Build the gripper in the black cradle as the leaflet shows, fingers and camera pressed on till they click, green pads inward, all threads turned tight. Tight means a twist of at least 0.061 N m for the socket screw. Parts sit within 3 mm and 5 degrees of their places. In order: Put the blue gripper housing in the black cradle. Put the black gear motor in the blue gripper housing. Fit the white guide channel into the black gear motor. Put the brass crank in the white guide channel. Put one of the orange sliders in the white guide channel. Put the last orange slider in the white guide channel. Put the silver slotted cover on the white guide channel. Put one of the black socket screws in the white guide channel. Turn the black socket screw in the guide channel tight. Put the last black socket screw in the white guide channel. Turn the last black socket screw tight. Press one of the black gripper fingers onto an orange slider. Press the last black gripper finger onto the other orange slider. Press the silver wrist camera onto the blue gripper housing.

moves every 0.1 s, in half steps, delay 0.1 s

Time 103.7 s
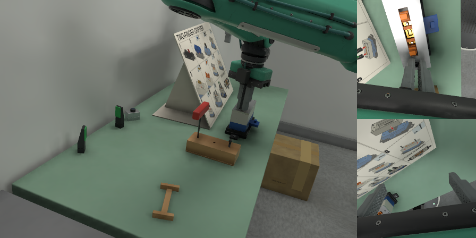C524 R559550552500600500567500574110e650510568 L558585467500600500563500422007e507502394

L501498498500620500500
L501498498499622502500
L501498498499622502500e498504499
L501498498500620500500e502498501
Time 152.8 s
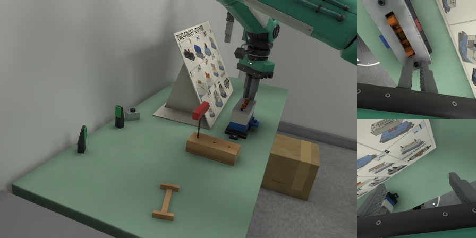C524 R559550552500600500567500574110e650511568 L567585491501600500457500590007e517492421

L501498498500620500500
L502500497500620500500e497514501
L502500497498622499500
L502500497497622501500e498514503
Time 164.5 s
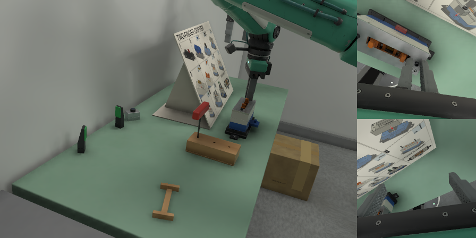C524 R559550552500600500567500574110e650511568 L568585491501600500498500600014e516494421

L501498498502428501500
L503498499500472500500
hold
hold
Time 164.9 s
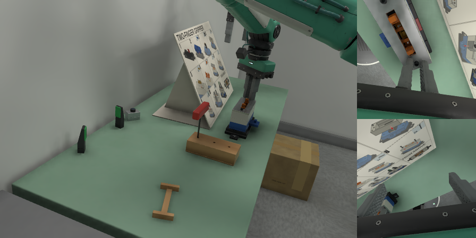C524 R559550552500600500567500574110e650511568 L568585491501600500446500584014e517492422

L499498497500550500486
L501498498500598500500e496514500
L501500498500620500500
L501500498500620500500e496514500
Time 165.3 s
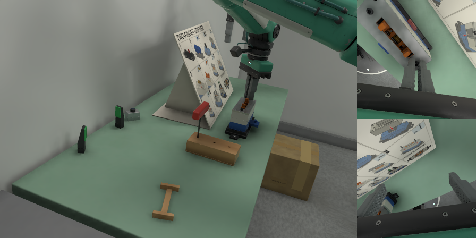C524 R559550552500600500567500574110e650511568 L567585491501600500477500597006e516493421

L501500498500620500500
L502500497499622502500
L502500497499620502500e496514500
L500500496497622501500
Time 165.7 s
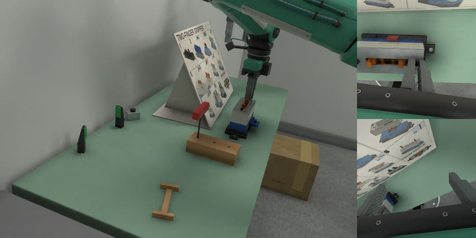C524 R559550552500600500567500574110e650511568 L568585491500600500560500580006e515497421

L499500497497622501500e497510501
L499500497497620501500
L500500496500620500500e499512502
L500500496500620500500
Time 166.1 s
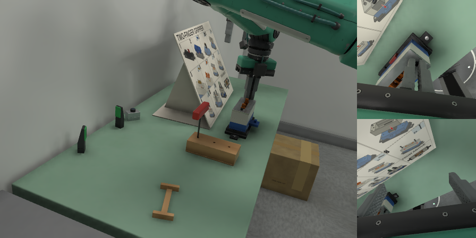C524 R560550552500600500567500574110e650511568 L567585491500600499600500504006e515499421

L500500496499620502500e499510502
L500500496499622502500
L499500497499620502500e499510502
L499498497497620501500
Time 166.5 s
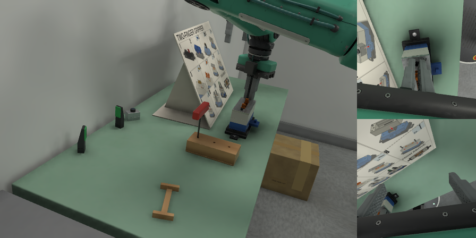C524 R559550552500600500567500574110e650511568 L568585491499600500567501426006e514500420

L499498497497620501500e497508498
L499498497500620500500
L500498496500620500500e498508496
L502500497500622500500
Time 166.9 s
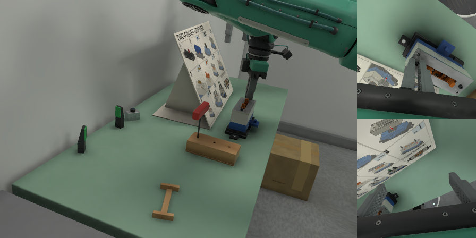C524 R559550552500600500567500574110e650511568 L567585491499600500487500401006e514502420

L502500497500622500500e498506499
L501498498500622500500
L501498498499622502500
L501498498499622502500e498506499
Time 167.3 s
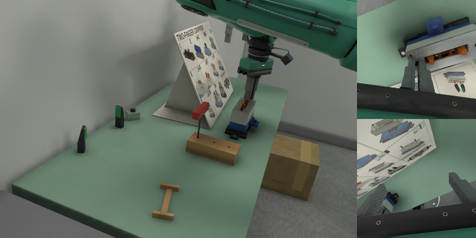C524 R559550552500600500567500574110e650510568 L567585491500600501415501447006e513503419

L501498498500620500500
L502498497500612500500e500504500
L502498497500572500500
hold
